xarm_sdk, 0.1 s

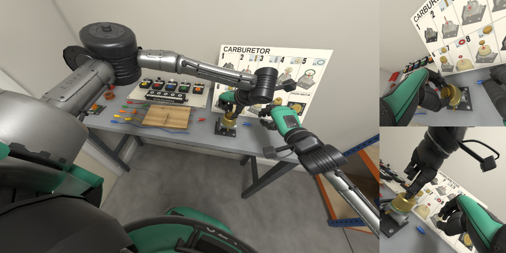R 523 -97 105, 61 27 -75, 68 32 67, 8, tips 15 35 124, 21 58 125, 4 58 125, -12 59 122, -28 61 110. L 508 20 105, 1 1 -100, -83 -55 -2, 21, tips 15 -29 125, 24 -66 126, 6 -64 125, -10 -40 66, -21 -38 60. Base. Head 21 45. Camera 114 29 466, 59 26 -77, 36 -93 -3
right.set_servo_cartesian([522.9, -96.7, 105.4, 138.3, 0.5, 114.8])
right.set_gripper_position(68)
right.move_thumb(14.8, 35.4, 124.5)
right.move_index(20.9, 58.2, 125.3)
right.move_middle(4.1, 57.9, 125.2)
right.move_ring(-12.5, 58.7, 121.8)
right.move_little(-27.6, 60.7, 109.5)
left.set_servo_cartesian([508.5, 20.2, 105.1, -178.9, 0.2, -56.3])
left.set_gripper_position(190)
left.move_thumb(14.9, -28.8, 124.7)
left.move_index(24.2, -66.2, 125.5)
left.move_middle(6.1, -64.3, 125.4)
left.move_ring(-9.7, -40.0, 65.9)
left.move_little(-21.4, -38.5, 59.7)
base.move(0.0, 0.0, 0.0)
head.move(21.5, 45.3)

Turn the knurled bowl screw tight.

right.set_servo_cartesian([522.7, -96.4, 105.6, 138.4, 0.5, 114.8])
right.set_gripper_position(71)
right.move_thumb(14.7, 35.6, 124.6)
right.move_index(21.4, 58.4, 125.1)
right.move_middle(4.1, 57.7, 125.0)
right.move_ring(-12.5, 58.6, 121.9)
left.set_servo_cartesian([508.4, 20.0, 105.7, -178.9, 0.2, -56.3])
left.set_gripper_position(39)
left.move_thumb(17.0, -46.0, 119.9)
left.move_index(22.3, -57.7, 123.7)
left.move_middle(6.1, -56.9, 122.5)
left.move_ring(-9.7, -40.0, 64.0)
left.move_little(-21.4, -39.5, 57.8)
base.move(0.1, 0.0, 0.0)
